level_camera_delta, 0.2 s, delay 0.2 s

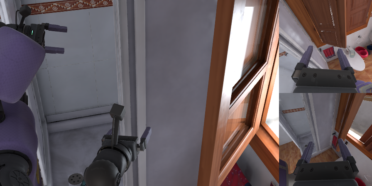R -27 551 639, 28 19 94, 96 -13 -26, 68. L -237 489 983, 99 15 5, -2 43 -90, 68. Camera 1932, -1 57 82, 100 1 0

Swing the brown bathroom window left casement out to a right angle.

R500500500500500500500 L545502511497515496500
